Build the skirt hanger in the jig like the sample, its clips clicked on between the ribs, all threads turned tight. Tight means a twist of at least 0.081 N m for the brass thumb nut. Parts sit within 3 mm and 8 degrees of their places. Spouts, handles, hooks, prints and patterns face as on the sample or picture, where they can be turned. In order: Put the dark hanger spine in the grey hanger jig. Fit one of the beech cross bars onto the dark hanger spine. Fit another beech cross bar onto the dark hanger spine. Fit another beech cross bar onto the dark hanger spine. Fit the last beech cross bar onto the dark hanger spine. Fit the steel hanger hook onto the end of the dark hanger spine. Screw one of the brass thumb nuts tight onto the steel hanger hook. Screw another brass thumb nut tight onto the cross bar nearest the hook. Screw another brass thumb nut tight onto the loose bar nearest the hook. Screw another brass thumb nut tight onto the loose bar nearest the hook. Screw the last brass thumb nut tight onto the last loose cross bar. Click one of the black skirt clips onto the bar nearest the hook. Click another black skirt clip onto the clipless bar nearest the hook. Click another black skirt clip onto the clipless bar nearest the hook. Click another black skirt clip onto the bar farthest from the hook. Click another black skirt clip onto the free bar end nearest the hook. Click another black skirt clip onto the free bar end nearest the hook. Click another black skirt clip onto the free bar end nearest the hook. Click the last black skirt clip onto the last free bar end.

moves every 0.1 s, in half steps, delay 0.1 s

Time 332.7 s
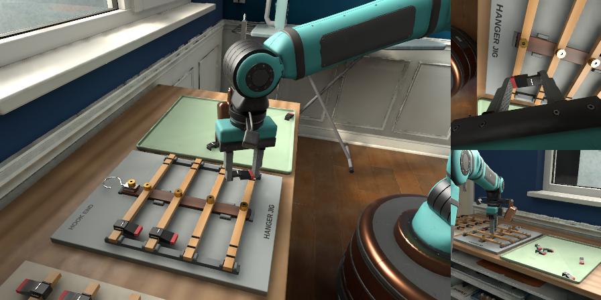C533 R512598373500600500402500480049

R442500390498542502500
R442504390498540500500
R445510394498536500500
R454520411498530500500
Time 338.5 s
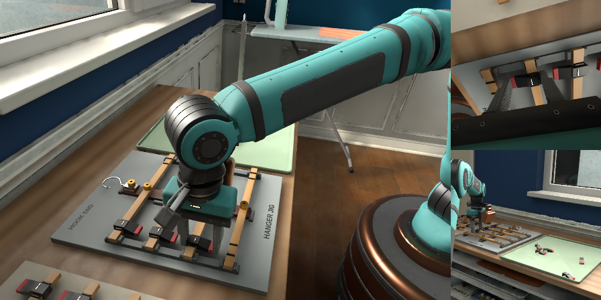C533 R493609339500600500403500525049

hold
R502498501
R502496501
R502484501
R503470505500498500500
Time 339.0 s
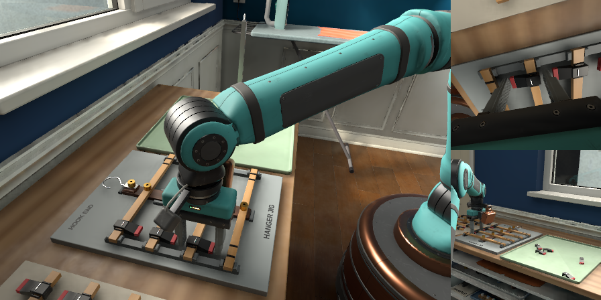C533 R493610339500600500403500525058

R507448521500492500500
R511438543500482500500
R517448572500472500500
R522468594500464500504
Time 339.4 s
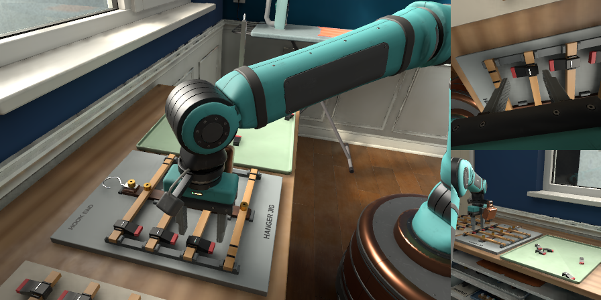C533 R494603342500600500402500521058

R523486604500460500500
R522494602500458500500
R521496597500456502500
R521498593500456502500
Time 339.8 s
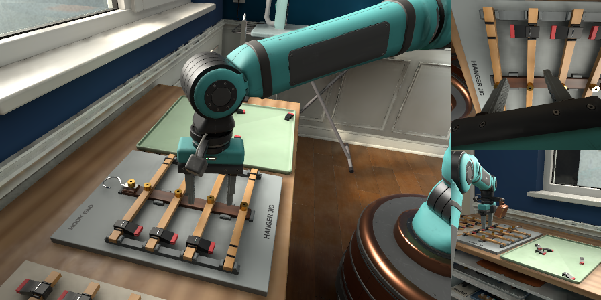C533 R498599359500600500400500497062

R521496589500458500500
R519498587502458500500
R519496583502458500500
R518496583502458501500
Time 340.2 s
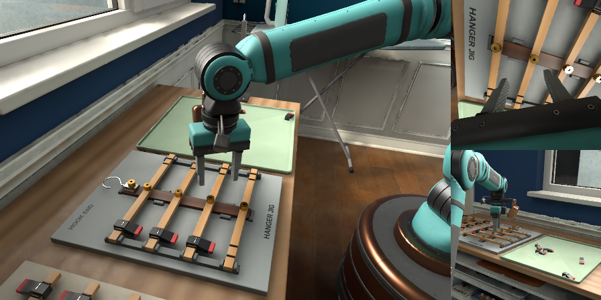C533 R501599377500600500406500467062

R520496581500458500500
R519496582500458500500
R519498581500456500500
R518498583500456500500
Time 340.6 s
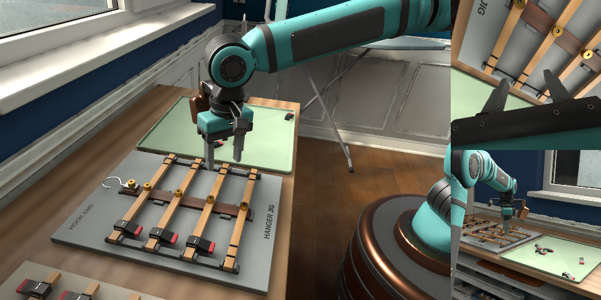C533 R504599390500600500416500446062

R518496583500458500500
R520496584502458501500
R520498585501458501500
R521498586501458501500
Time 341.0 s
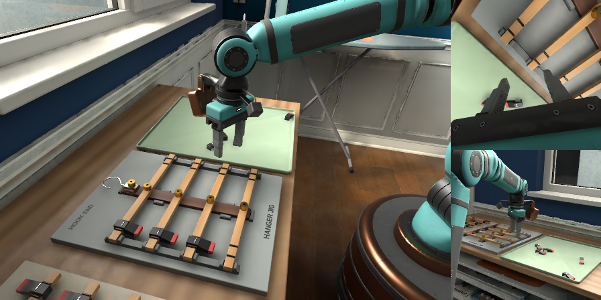C533 R507599407500600500436500423062

R520498591500458500500
R521498595500458500500
R523504598500458500500
R523510600500460500500
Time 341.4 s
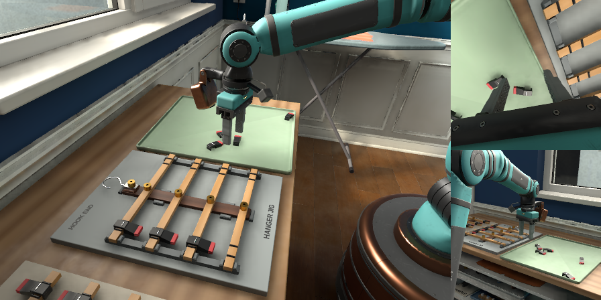C533 R511600423500600500458500409062

R520520589500464500500
R517528573502472499500
R511530547502480499500
R507524523502488501500
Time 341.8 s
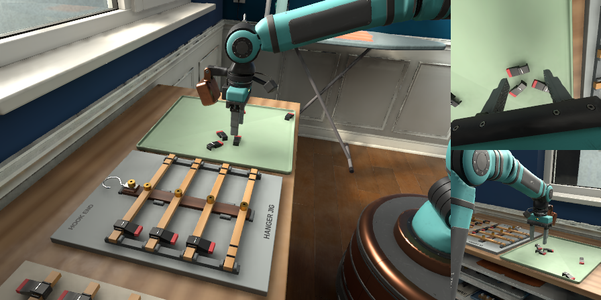C533 R514603437500600499477499403062

R504514507500494502500
hold
hold
hold
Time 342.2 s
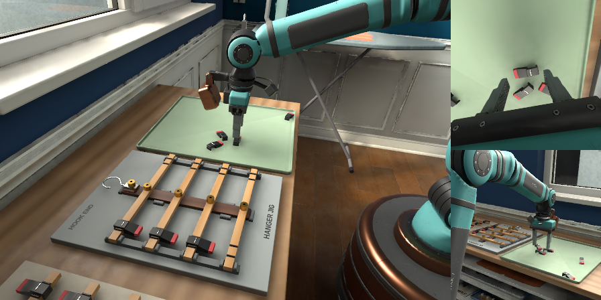C533 R515607440500600500482500402062

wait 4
R502498498
hold
hold
hold
R502508500
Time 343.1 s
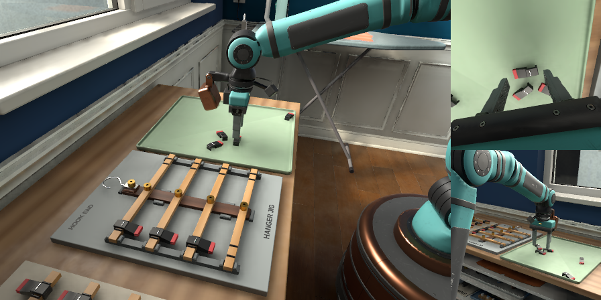C533 R515607440500600500482500402062

R502522500
R502534500
R502538500500498500500
R502530500
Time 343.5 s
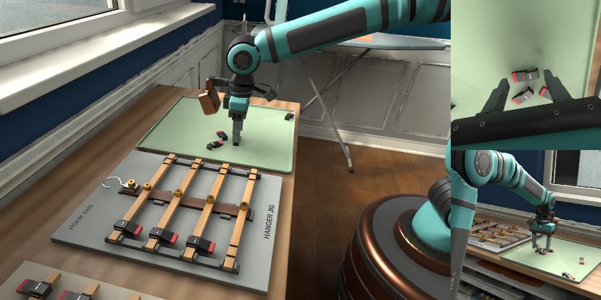C533 R515612440500600500482500402062

R500522500
hold
R502502500
hold
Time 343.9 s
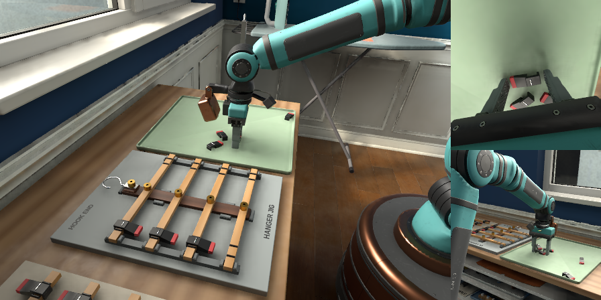C533 R514615440500600500483500401062

hold
hold
R500498500500500500460
R500498500500500500460
R502498500500500500460
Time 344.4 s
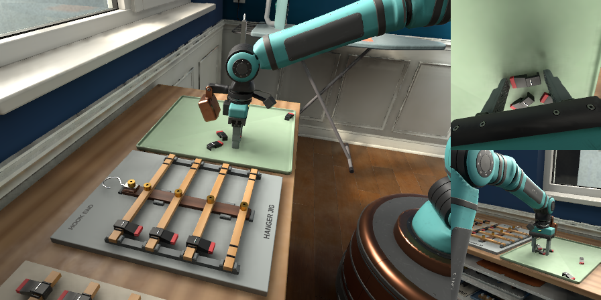C533 R515615439500600500483500401060

R502498500500500500490
R502496500500500500490
R502484500500500500490
R502468498500502500500
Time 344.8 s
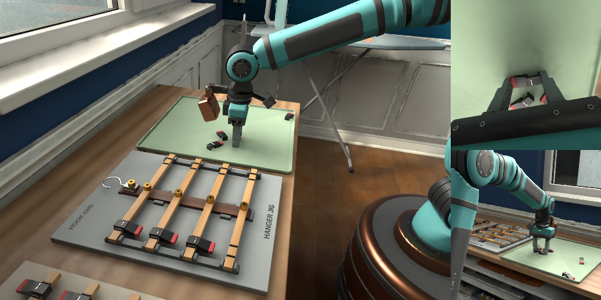C533 R514615439500600500483500401049

R502442487500510500500
R501426471500518500500
R499426439500528500500
R498440410500536500500
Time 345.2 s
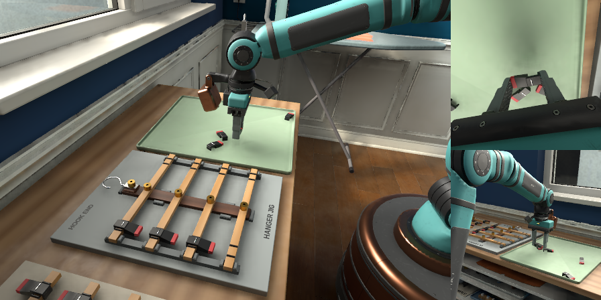C533 R514605436500600500476500403049

R498462395500540500500
R497476393500542500500
R499488399500542500500
R499494403500544500500
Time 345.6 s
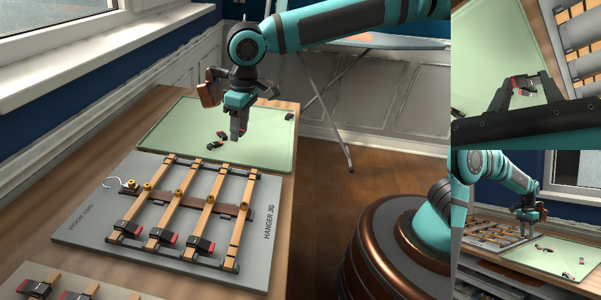C533 R514599416500600501450500414049

R499496406498544501500
R499496409498544501500
R499496412498542501500
R499498412499542499500
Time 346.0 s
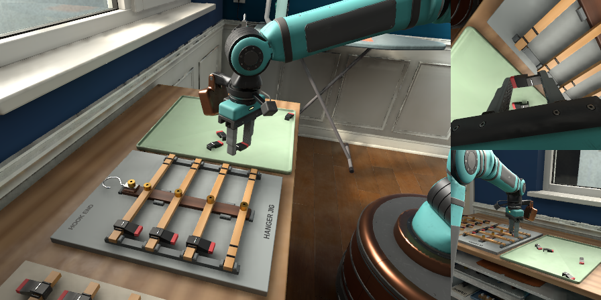C533 R513598401500600500430500428049

R499498415499542499500
R499498415498542499500
R499498414500542500500
R499496413500544500500
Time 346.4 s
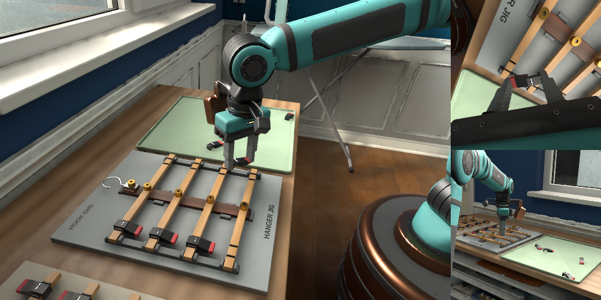C533 R513598386500600500414500449049

R498498412500544500500
R498496413499542502500
R499498412497542501500
R498496410498542499500
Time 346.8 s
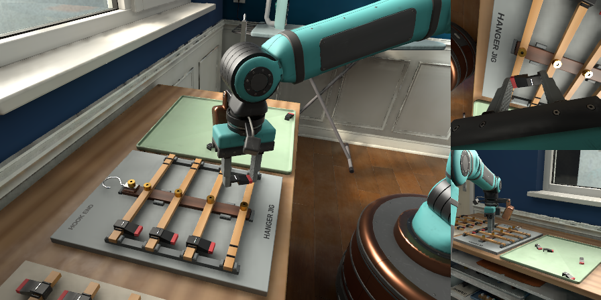C533 R512598370500600501403500474049

R500498405498544500500
R498500400500542500500
R498504395500542500500
R499512394500540500500
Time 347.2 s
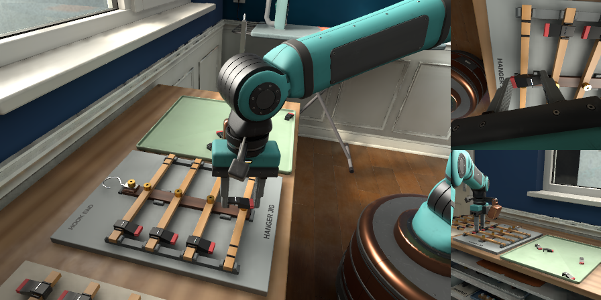C533 R511599350500600501400500504049

R499522408498534500500
R501530428498528500500
R499530456498518500500
R500524478498512500500
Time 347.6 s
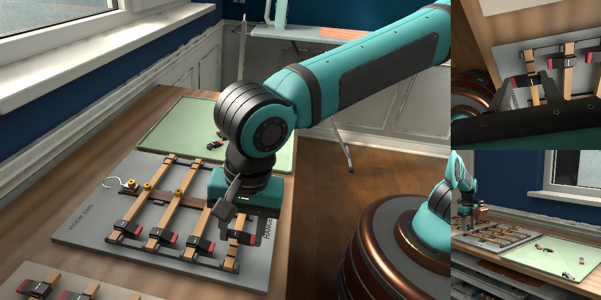C533 R511603336500600500402500521049

hold
R502504500
hold
hold
hold
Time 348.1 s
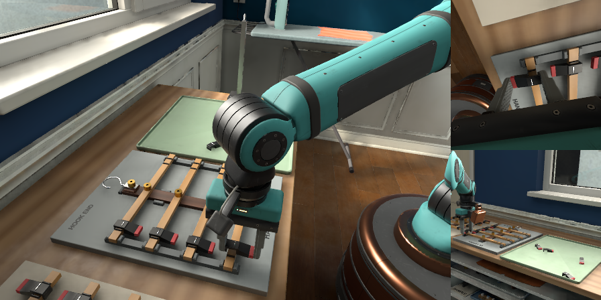C533 R511606334500600500403500525049

R502496501
R503496503
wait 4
R502500501
R505504503
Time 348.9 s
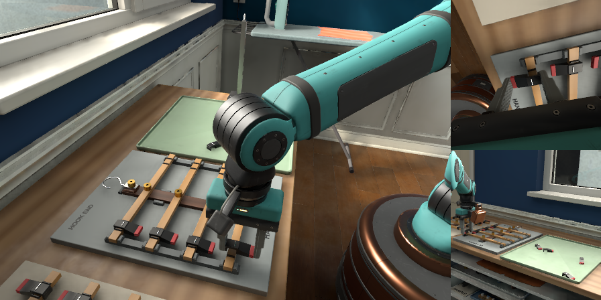C533 R511606335500600500403500525049

R505506503
R504506501
R500502502
hold
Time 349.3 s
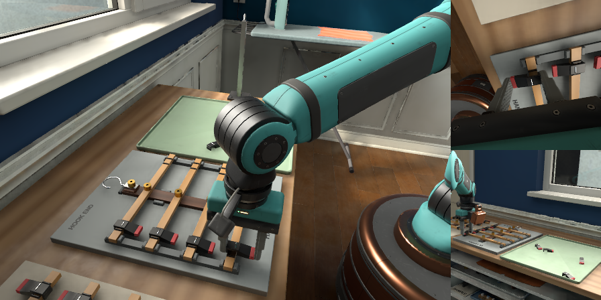C533 R511608335500600500403500525049

R499498502
R499498502
hold
R500498502
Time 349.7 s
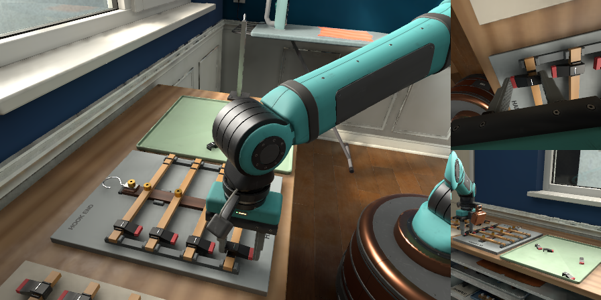C533 R510608335500600500403500525049

R502500501
R504502501
R504506501
R504506501
R502504501
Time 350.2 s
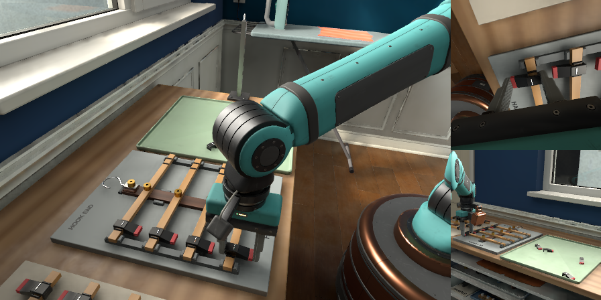C533 R511609335500600500403500525049

hold
hold
R502508501
R502516501
R502526501
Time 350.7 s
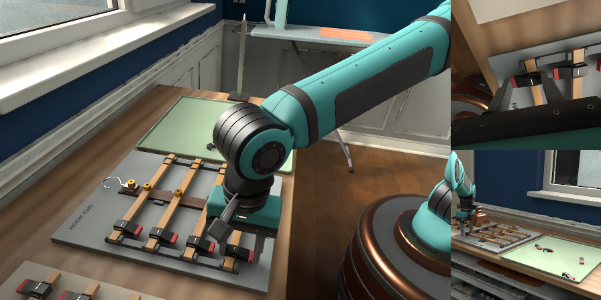C533 R511610335500600500403500524049

R502532501
R502538501
R502542501
hold
R502540501
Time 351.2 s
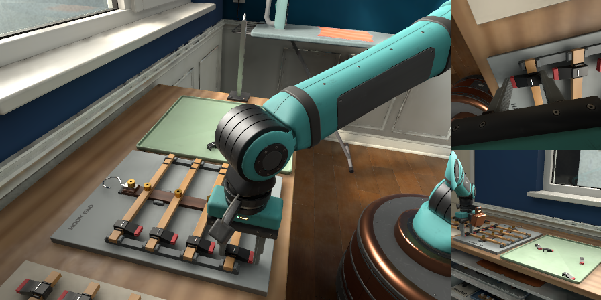C533 R511610335499600500403499524049

R502526501
R502510501
R502498501
R502490501
hold
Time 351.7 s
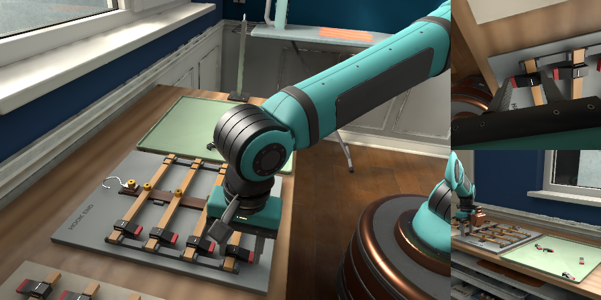C533 R511610335500600500403500525049

hold
hold
R503492503
hold
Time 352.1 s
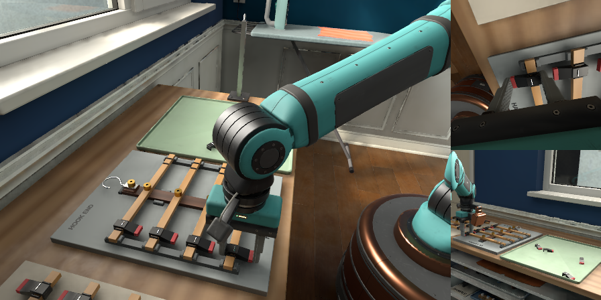C533 R511609335500600500403500525049

R502494501
R502500501
R502504501500502500510
R502504501500502502509
hold
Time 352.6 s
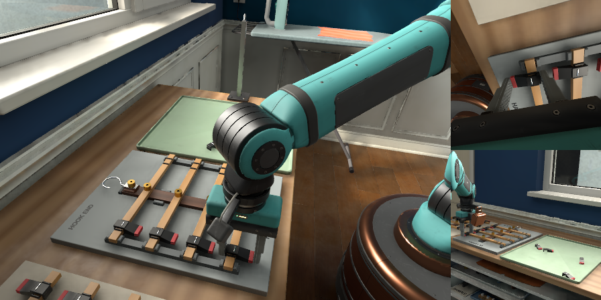C533 R511610335500600500403500525059

hold
R501494502
R501484502
R501468504500498500500
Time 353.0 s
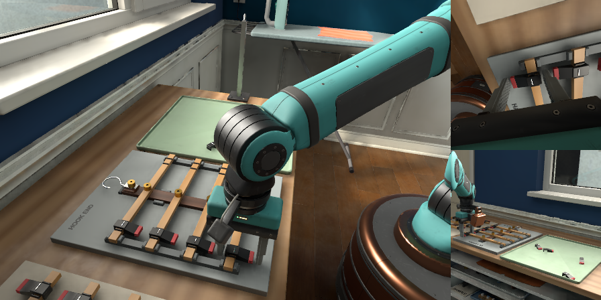C533 R511610335500600500403500525058

R501448520500488500500
R501438543500478500500
R498448570500468500500
R495468589500460500504
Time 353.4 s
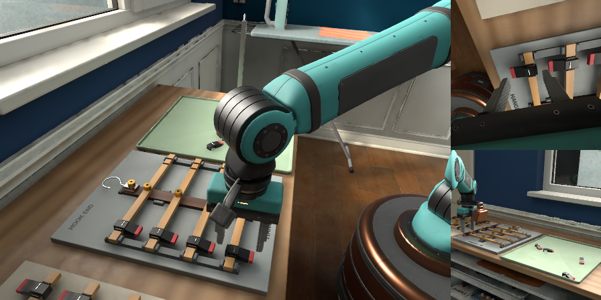C533 R511603338500600500402500519058

R493486596500456500500
R495496593500454500500
R496498588500454500500
R498496584500456500500
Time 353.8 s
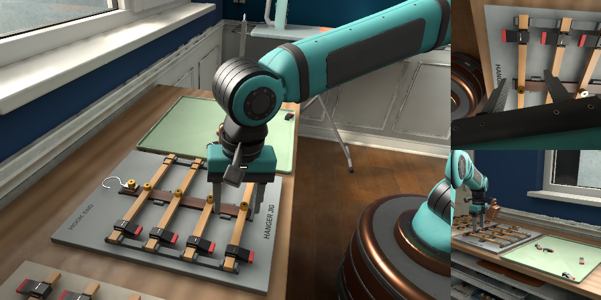C533 R509599354500600500400500493062

R496496582502456500500
R497498579502456500500
R496498578502454501500
R498496574500454500500
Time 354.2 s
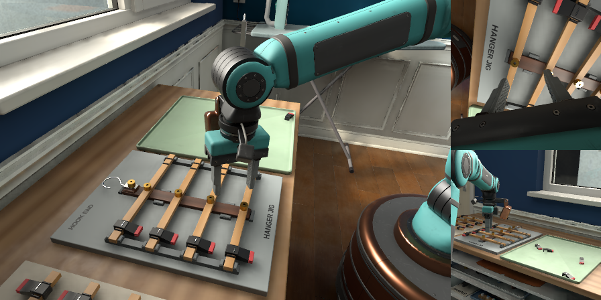C533 R508599370500600500407500462062

R498496573499454502500
R498496572499456502500
R499496573500456500500
R498498573500456500500
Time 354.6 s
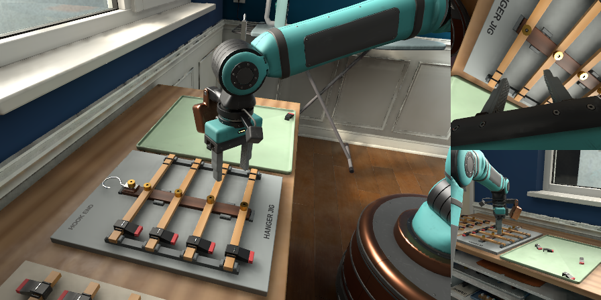C533 R508599381500600500420500440062

R497498571502454501500
R496498572501454501500
R498496571501454502500
R497498572500456500500
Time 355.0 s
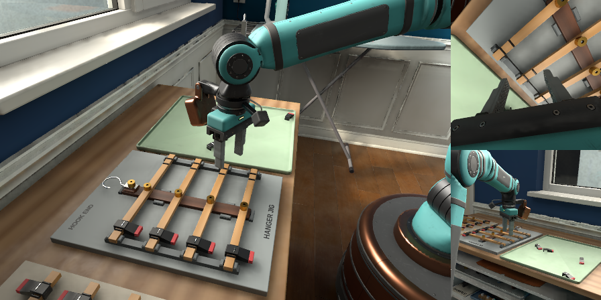C533 R507599394500600500440500420062

R497496573500456500500
R497498573500456500500
R497498574500454500500
R497498576500454500500
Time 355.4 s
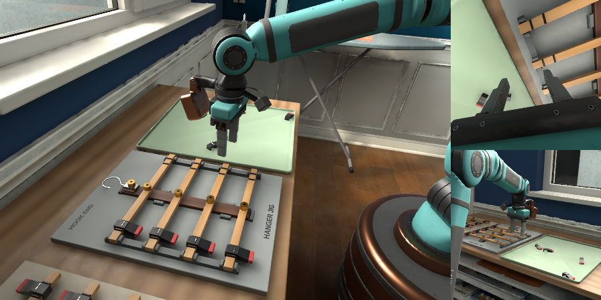C533 R506599407500600500464500407062

R496496578500454500500
R497496580500456502500
R496498583500456502500
R497500587502454500500
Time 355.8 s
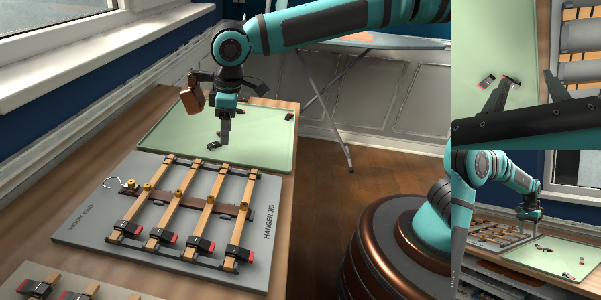C533 R505599421500600499492499400062

R495506590502456500500
R496510590500458500500
R497520580500462500500
R499526567500468500500
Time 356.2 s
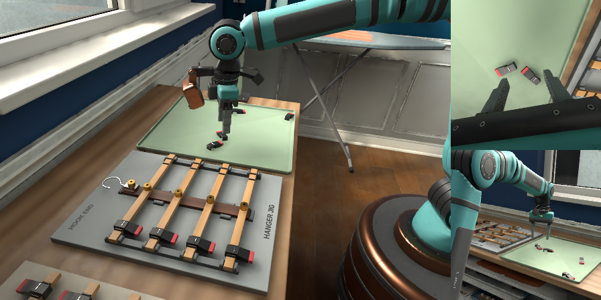C533 R504601437500600500520500402062

R499530543502478501500
R501524523502486501500
R502514507
hold
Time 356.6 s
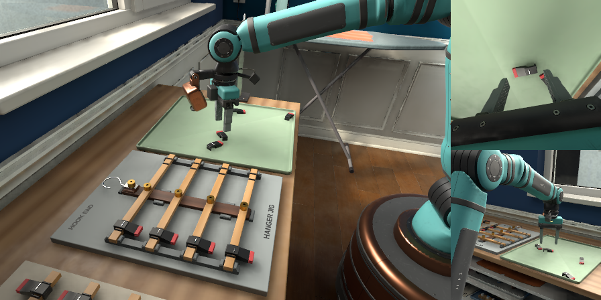C533 R504606446500600500535500406062

hold
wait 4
R501498498
hold
hold
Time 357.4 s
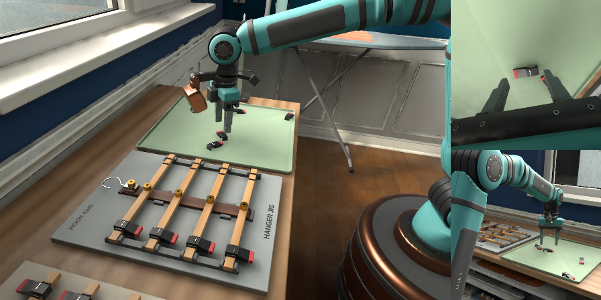C533 R503607446500600500536500407062

hold
R502510501
R502522501
R502534501
R502538501
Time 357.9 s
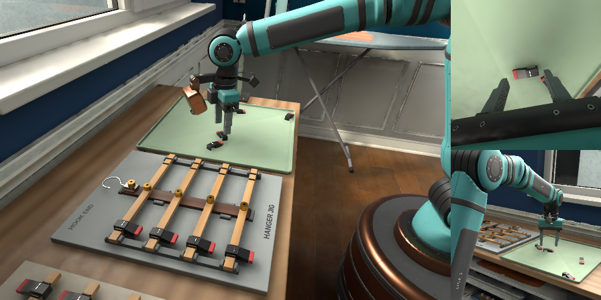C533 R503608446500600500536500407062

R503532499
R501520498
R501508498
hold
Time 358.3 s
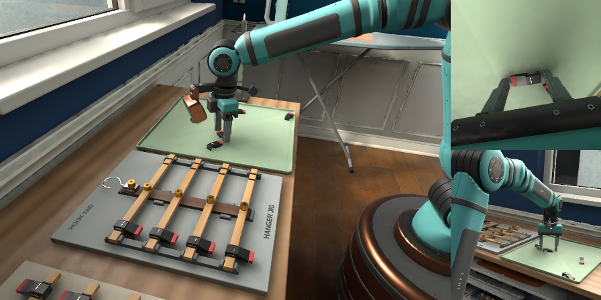C533 R503615446500600500536500407062

R502500501
hold
hold
R503496499500500500460
R503496499500500500460
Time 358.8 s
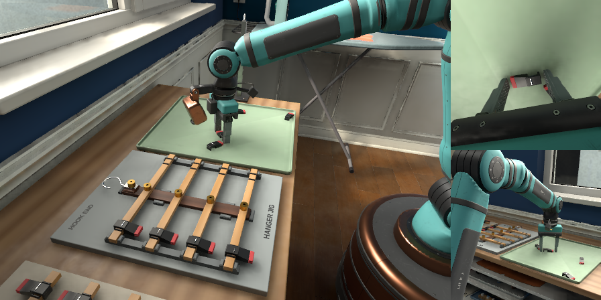C533 R503615446500600500536500407062

R502496501500500500460
R502498501500500500490
R500496500500500500490
R501484498499500502490
R501470498
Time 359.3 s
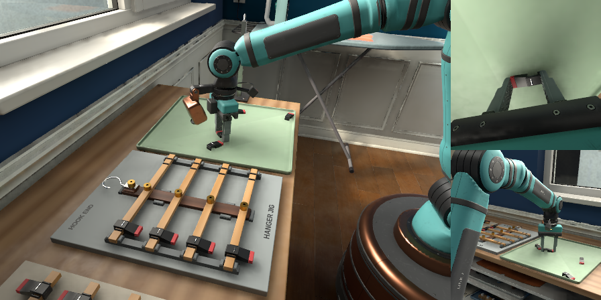C533 R503615446500600500536500407049

R501452496500510500500
R497442492500522500500
R489444483500534500500
R485454474500540500500
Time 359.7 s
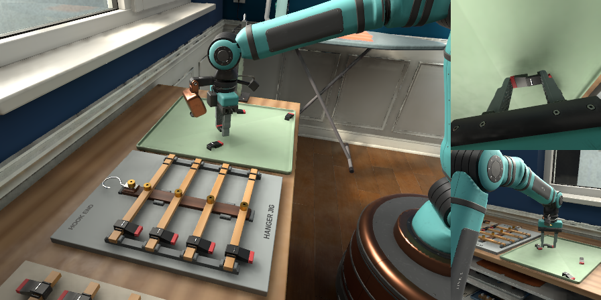C533 R503608445500600500531500405049

R480464468500544500500
R478472465500544500500
R476478465500544500500
R478484465500546500500
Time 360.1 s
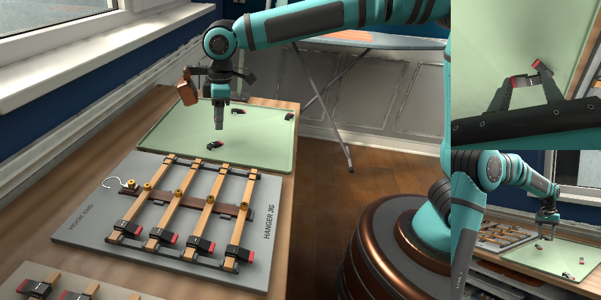C533 R499602440500600500505500400049

R477488464500546500500
R479490466500544500500
R478492467500544500500
R480492468498544500500
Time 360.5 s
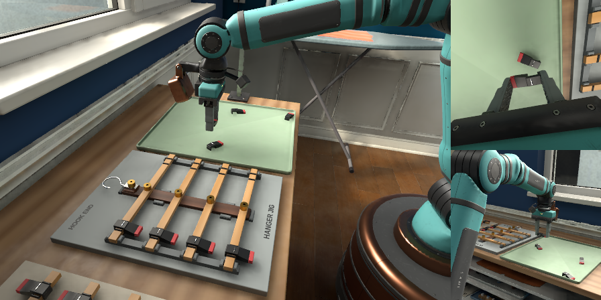C533 R495599434500600500477500403049

R480494469498546501500
R481494469500546500500
R481494469500544500500
R480496470500544500500
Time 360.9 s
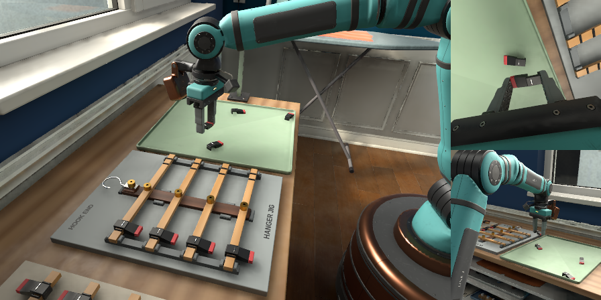C533 R491599428500600500450500413049

R479496468500544500500
R478496469500546500500
R481498469500546500500
R481498471500544500500
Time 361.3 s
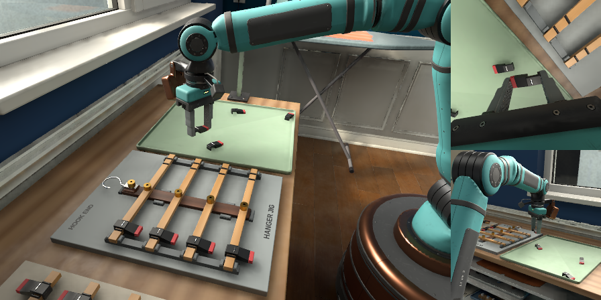C533 R487598423500600500428500430049

R482498469500544500500
R479498468500544500500
R480498468500546500500
R478498468499546502500
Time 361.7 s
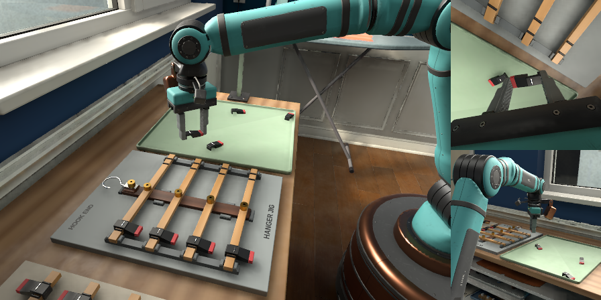C533 R483599417500600500412500453049

R478502466500544500500
R479502465500544500500
R477504464500544500500
R477506465500546500500
